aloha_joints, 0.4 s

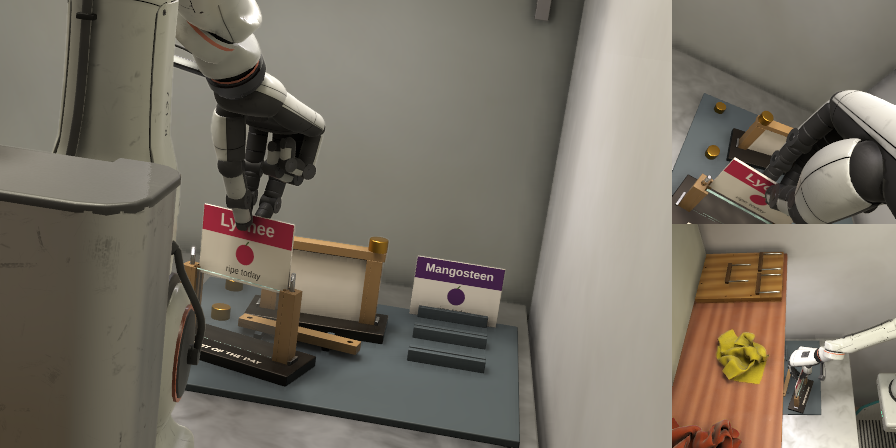R joints -5 -8 123 -42 35 38, 587 3 199, 7 -3 -100, 94 -32 8, 0, tips 22 55 176, 34 75 179, 9 76 178, -14 60 81, -31 59 74. Torso joints 522. Base. Camera -702 -247 563, 96 11 -27, 14 -98 12
[-0.088, -0.140, 2.149, -0.730, 0.612, 0.667, 0.00, 0.022, 0.055, 0.176, 0.034, 0.075, 0.179, 0.009, 0.076, 0.178, -0.014, 0.060, 0.081, -0.031, 0.059, 0.074, 0.522, 0.000, 0.000, 0.000]

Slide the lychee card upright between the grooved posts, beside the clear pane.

[-0.088, -0.138, 2.161, -0.737, 0.597, 0.684, 0.00, 0.023, 0.063, 0.174, 0.033, 0.072, 0.177, 0.008, 0.072, 0.177, -0.014, 0.060, 0.081, -0.030, 0.058, 0.075, 0.522, 0.000, 0.000, 0.000]
